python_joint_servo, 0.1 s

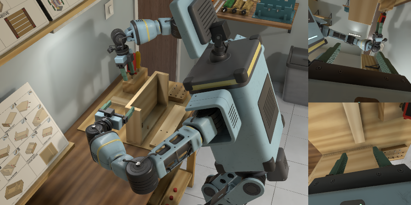R joints 127 20 -111 62 -63 93 -142, 580 -175 204, -23 0 -97, -1 -100 0, 71. L joints 88 69 -75 106 -7 55 83, 449 185 280, -3 -100 -1, 100 -3 0, 99. Torso joints 438. Base. Camera -193 1407 1281, 30 -76 -58, -93 -37 0
right.servo_j([2.214, 0.355, -1.938, 1.084, -1.094, 1.615, -2.473])
right.gripper.move(0.071)
left.servo_j([1.542, 1.197, -1.316, 1.847, -0.125, 0.960, 1.446])
left.gripper.move(0.099)
torso.move(0.438)
base.move(0.000, 0.000, 0.000)

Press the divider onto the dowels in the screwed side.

right.servo_j([2.169, 0.406, -1.977, 1.236, -1.212, 1.403, -2.389])
right.gripper.move(0.083)
